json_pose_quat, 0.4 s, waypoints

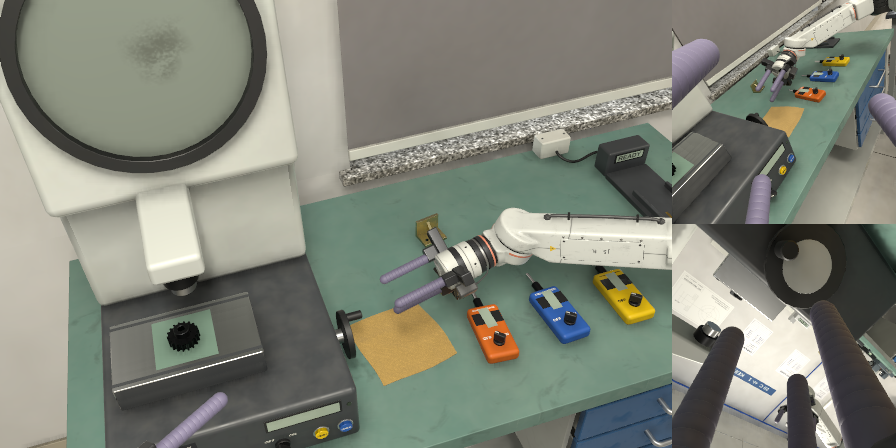R 646 -390 147, 63 75 -21, -13 -16 -98, 55. L 607 76 379, -15 -98 -12, -99 16 -6, 116. Camera 285 349 1048, 40 -63 -66, -87 -48 -7
{"right": {"position": [0.646, -0.390, 0.147], "rotation": [0.591, -0.730, 0.267, -0.215], "gripper": 0.055}, "left": {"position": [0.607, 0.076, 0.379], "rotation": [0.490, 0.470, -0.582, 0.448], "gripper": 0.116}}

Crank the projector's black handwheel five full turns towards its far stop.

{"right": {"position": [0.645, -0.391, 0.149], "rotation": [0.592, -0.730, 0.266, -0.214]}, "left": {"position": [0.608, 0.076, 0.378]}}
